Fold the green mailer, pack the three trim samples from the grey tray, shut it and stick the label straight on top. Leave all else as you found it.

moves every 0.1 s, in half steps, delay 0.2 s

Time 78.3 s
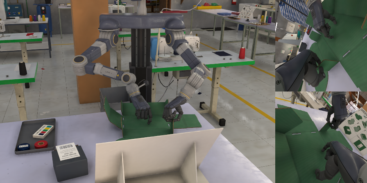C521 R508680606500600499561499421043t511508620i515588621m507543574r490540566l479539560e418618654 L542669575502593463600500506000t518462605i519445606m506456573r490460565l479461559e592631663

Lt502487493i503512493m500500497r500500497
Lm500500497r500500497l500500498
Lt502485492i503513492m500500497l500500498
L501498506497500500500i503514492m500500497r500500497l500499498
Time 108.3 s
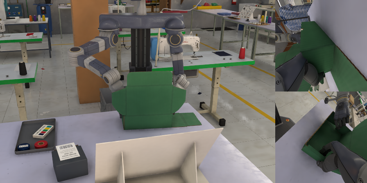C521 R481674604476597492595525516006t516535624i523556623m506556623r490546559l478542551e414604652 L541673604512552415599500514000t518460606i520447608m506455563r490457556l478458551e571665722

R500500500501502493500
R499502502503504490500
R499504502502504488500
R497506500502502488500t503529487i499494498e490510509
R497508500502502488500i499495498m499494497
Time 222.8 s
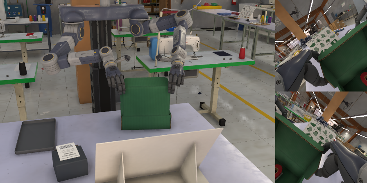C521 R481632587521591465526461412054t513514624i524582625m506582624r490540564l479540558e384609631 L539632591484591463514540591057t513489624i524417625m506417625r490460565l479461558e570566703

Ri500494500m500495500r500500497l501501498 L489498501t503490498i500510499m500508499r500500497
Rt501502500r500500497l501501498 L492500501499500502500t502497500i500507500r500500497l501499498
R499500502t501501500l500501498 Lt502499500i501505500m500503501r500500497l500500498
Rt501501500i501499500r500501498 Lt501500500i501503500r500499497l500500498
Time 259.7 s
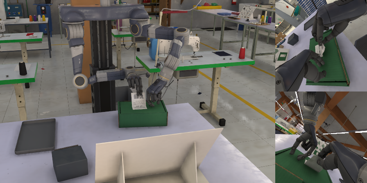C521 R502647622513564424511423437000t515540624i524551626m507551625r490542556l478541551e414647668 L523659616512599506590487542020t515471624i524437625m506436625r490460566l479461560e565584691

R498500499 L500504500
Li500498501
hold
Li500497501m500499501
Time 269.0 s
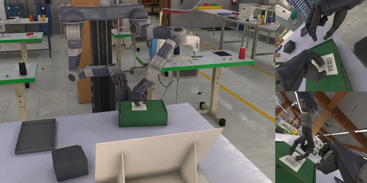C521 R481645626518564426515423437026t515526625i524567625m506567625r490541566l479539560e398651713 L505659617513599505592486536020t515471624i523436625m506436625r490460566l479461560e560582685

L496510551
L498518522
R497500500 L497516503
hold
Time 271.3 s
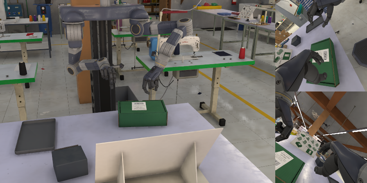C521 R464635626518564426515424437055t515512625i524582625m507582625r490541566l479539560e393643733 L521644630512599507585486551038t515479624i524427625m506427625r490460566l479461560e572570705

L541478510500488500500t500505500i500495500m500496500
L539476509500488500500
L539474509500488500500t500504500i500495500m500495500
L541476510500488500500t500503500i500497500e505484528
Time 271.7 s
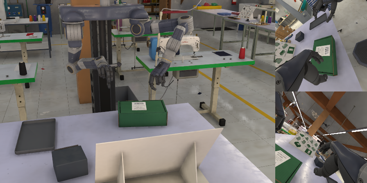C521 R462634626518564426515423437059t515510625i524584625m507584625r490541566l479539560e393642733 L531639632511599508580486559049t515485624i524421625m506421625r490460566l479461560e574567712

L541476510500490500500t500505500i500496500m500495500
L536476509500490500500m500497500
L520486507
L505496504501498498500
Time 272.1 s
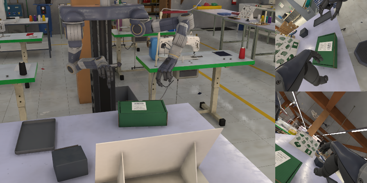C521 R462634626518564426515423437059t515510625i524584625m507584625r490541566l479539560e393642733 L540634634510599509575487564057t514489624i524417625m506417625r490460566l479461560e575565718

hold
hold
hold
hold
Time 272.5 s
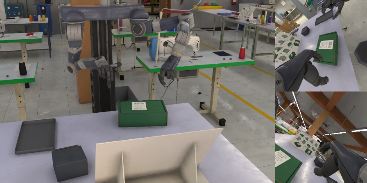C521 R462634626518564426515423437059t515510625i524584625m507584625r490541566l479539560e393642733 L542633634510599509574486566060t514491624i524416625m506416625r490460566l479461560e575564718

R496498505
hold
hold
hold
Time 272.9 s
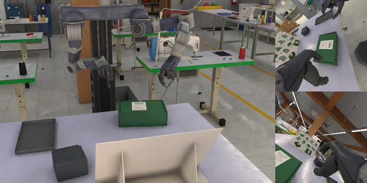C521 R462634627518564426515423437059t515510625i524584625m507584625r490541566l479539560e393642733 L542633635510599509574486566060t514491624i524416625m506416625r490460566l479461560e575564718

hold
hold
hold
hold
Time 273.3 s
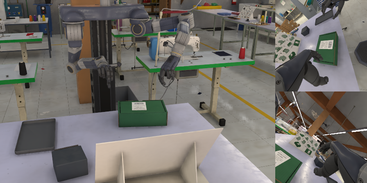C521 R462634627518564426515423437059t515510625i524584625m507584625r490541566l479539560e393642733 L542633634510599509574486566060t514491624i524416625m506416625r490460566l479461560e575564718

hold
hold
hold
hold
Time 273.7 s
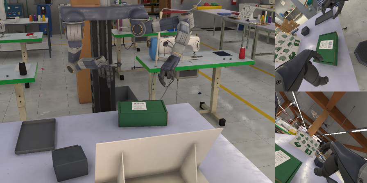C521 R462634627518564426515423437059t515510625i524584625m507584625r490541566l479539560e393642733 L542633635510599509574486566060t514491624i524416625m506416625r490460566l479461560e575564718

done
